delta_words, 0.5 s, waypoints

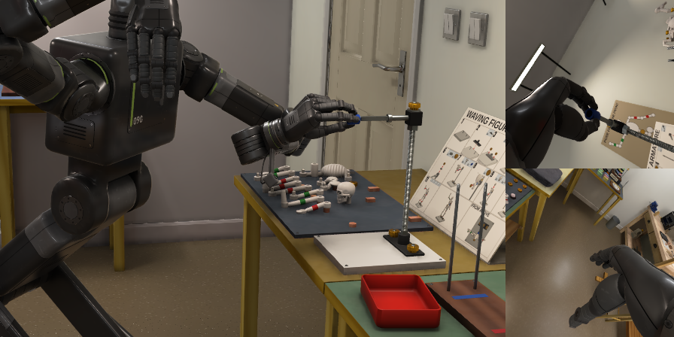R -124 189 1206, 0 100 0, 9 0 -100, 96, tips 15 -12 123, 21 106 124, 4 106 125, -13 107 122, -28 104 102. L 212 325 1668, 98 -3 19, -11 72 69, 13, tips 15 -33 124, 24 -61 125, 6 -61 125, -10 -43 56, -22 -42 51. Base. Camera 617, 1 25 97, 100 -3 0

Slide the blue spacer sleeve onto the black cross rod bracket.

R right 0 tipaway 0 L right 13 up 1 away 3 close 13t502485495i498509497m500507497r500501500l500500500 B500500500
